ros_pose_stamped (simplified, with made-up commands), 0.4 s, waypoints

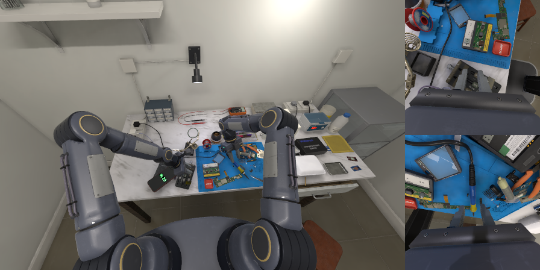R 491 -244 66, -44 -23 -87, 48 -88 0, 36. L 450 23 61, 9 -48 -87, -99 -13 -3, 24. Base. Head -6 50. Camera 51 -8 828, 64 -7 -77, -10 -99 0
right_pose: {position: {x: 0.4910, y: -0.2438, z: 0.0660}, orientation: {x: 0.936, y: 0.240, z: -0.249, w: 0.061}}
right_gripper: {position: 0.0360}
left_pose: {position: {x: 0.4503, y: 0.0232, z: 0.0610}, orientation: {x: 0.725, y: -0.642, z: 0.198, w: 0.153}}
left_gripper: {position: 0.0240}
base: {forward: 0.0000, left: 0.0000, turn_left: 0.000}
head: {pan: -0.104, tilt: 0.872}

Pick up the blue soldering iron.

right_pose: {position: {x: 0.4905, y: -0.2450, z: 0.0595}, orientation: {x: 0.936, y: 0.240, z: -0.250, w: 0.062}}
left_pose: {position: {x: 0.4415, y: -0.0092, z: 0.0524}, orientation: {x: 0.685, y: -0.682, z: 0.193, w: 0.170}}
base: {forward: 0.0004, left: 0.0000, turn_left: 0.000}
head: {pan: -0.106, tilt: 0.870}
